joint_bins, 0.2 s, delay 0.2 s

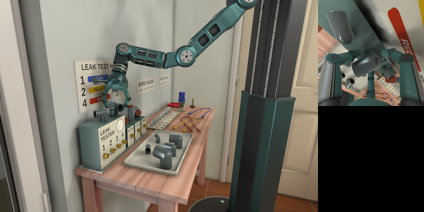R joints 10 39 61 32 -88 92, 634 -56 1010, 16 -18 -97, -23 -96 13, 58, tips 0 -38 152, 32 19 153, -32 19 152. Torso joints 838. Base. Camera 648 741 1211, -26 -94 -24, -96 26 1

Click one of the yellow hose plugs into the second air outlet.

129 115 171 122 110 144 58 128 134 128 123 125 128 133 125 128 128 128 128 128
